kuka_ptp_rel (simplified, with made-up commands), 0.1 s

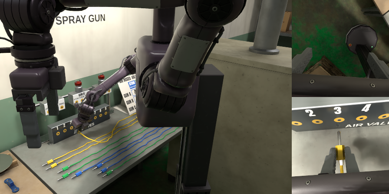R joints 22 65 -59 87 -29 -43 127, 466 -464 70, 36 -35 -86, -69 -72 0, 16. L joints 15 147 2 113 -84 58 109, 330 390 605, 0 0 -100, 0 -100 0, 110. Torso joints 904. Base. Camera 170 815 846, -8 -91 -40, -100 7 3

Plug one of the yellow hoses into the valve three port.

R: PTP_REL {A1 0.02, A2 -0.07, A3 -0.02, A4 -0.12, A5 0.04, A6 0.03, A7 -0.07}
R: GRIP(0.0)
